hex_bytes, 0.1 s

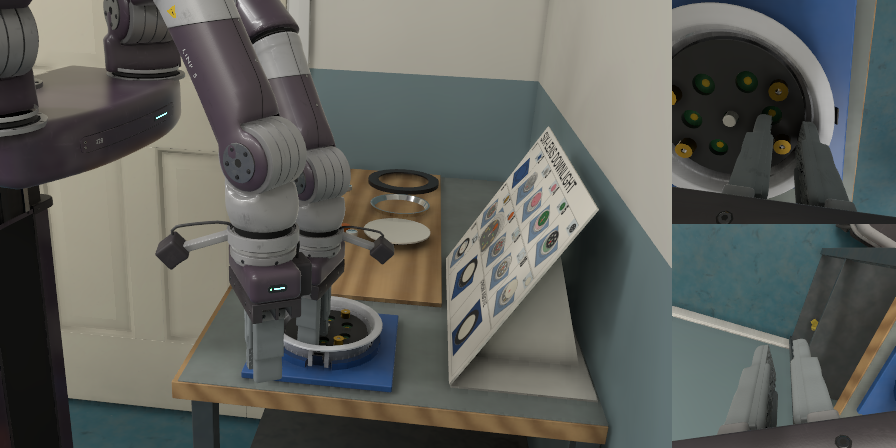R -60 416 673, 1 100 0, -36 0 93, 17. L -13 502 898, -1 100 1, -36 1 -93, 22. Base. Camera 553, 1 36 93, 100 -4 0

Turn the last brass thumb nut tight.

800800800800800800D1D800800800800800800C10800800800
